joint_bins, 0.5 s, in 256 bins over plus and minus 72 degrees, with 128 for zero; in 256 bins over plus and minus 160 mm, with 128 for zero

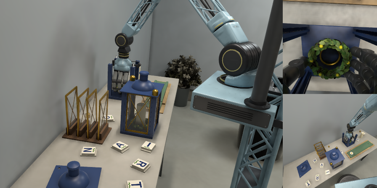R joints 19 44 14 106 -18 33 -101, 699 -90 60, 0 0 -100, -32 95 0, 92, tips 0 -59 176, 30 52 178, 0 57 178, -30 46 178. Torso joints 580. Camera -131 1209 651, 44 -81 -38, -87 -50 7

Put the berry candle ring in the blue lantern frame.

128 129 128 128 128 127 128 130 128 128 128 128 128 128 128 128 128 128 128 128 128
